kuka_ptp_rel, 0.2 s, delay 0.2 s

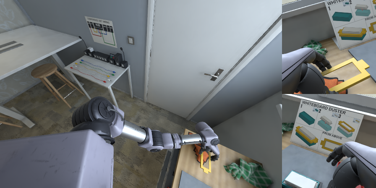R joints -23 3 131 -5 -65 45, 376 -278 158, 23 32 -92, 82 -57 1, 68, tips 15 5 124, 24 88 125, 5 88 125, -11 41 66, -27 38 60. L joints 33 -8 62 27 -71 -25, 615 77 109, -18 -30 -94, -85 53 0, 52, tips 14 -13 124, 24 -80 125, 5 -81 125, -12 -43 56, -28 -40 50. Torso joints 524. Base. Camera 170 75 870, 8 61 -79, 99 -13 0

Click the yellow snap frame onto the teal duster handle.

R: PTP_REL {A1 0.58, A2 -0.44, A3 -0.26, A4 -0.12, A5 -0.16, A6 -0.33}
R: GRIP(67.4)
L: PTP_REL {A1 0.58, A2 0.19, A3 -0.67, A4 0.18, A5 0.18, A6 -0.14}
L: GRIP(37.6)
SET_base({forward -32.3, left -49.4, turn_left -0.68})
